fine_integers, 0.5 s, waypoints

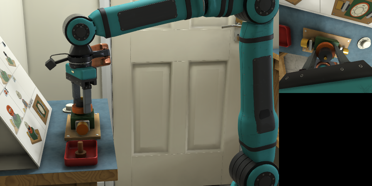R 601 256 949, 0 1 -100, 67 -74 -1, 59. Camera 245 1360 1344, 16 -94 -30, -99 -16 0
60122,25598,94895,-29227,-11309,-44,5857

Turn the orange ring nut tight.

60071,25551,94846,-29274,-11351,64,7357
